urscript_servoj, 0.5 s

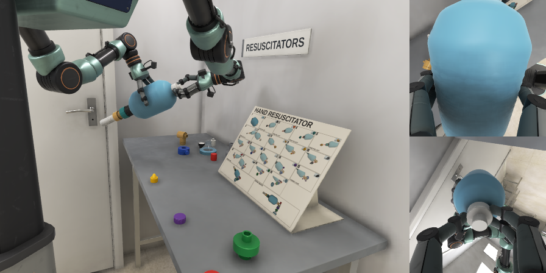R joints 52 -7 30 67 -96 135, 595 51 320, -24 92 -31, -75 -38 -55, 33, tips 0 -24 144, 12 27 146, -12 26 146. L joints 24 3 94 27 -104 21, 572 160 270, 20 -40 -89, -97 -23 -11, 117, tips 0 67 146, 12 -67 147, -12 -67 147. Torso joints 937. Base. Camera -306 -484 396, 88 40 -25, 42 -91 4
servoj([0.9139, -0.1205, 0.5221, 1.1632, -1.6744, 2.3546]) # right
rq_move(189) # right
set_thumb([0.000, -0.024, 0.144]) # right
set_index([0.012, 0.027, 0.146]) # right
set_middle([-0.012, 0.026, 0.146]) # right
servoj([0.4229, 0.0470, 1.6485, 0.4759, -1.8213, 0.3744]) # left
rq_move(18) # left
set_thumb([0.000, 0.067, 0.146]) # left
set_index([0.012, -0.067, 0.147]) # left
set_middle([-0.012, -0.067, 0.147]) # left
set_torso([0.937])
set_base([0.000, 0.000, 0.0000])

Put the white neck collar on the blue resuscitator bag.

servoj([0.9047, -0.1095, 0.5460, 1.1777, -1.6859, 2.3644]) # right
rq_move(219) # right
set_thumb([0.000, 0.015, 0.122]) # right
set_index([0.012, -0.006, 0.133]) # right
set_middle([-0.012, -0.008, 0.132]) # right
servoj([0.4234, 0.0466, 1.6500, 0.4707, -1.8245, 0.3798]) # left
rq_move(48) # left
set_thumb([0.000, 0.018, 0.146]) # left
set_index([0.012, -0.025, 0.149]) # left
set_middle([-0.012, -0.026, 0.149]) # left
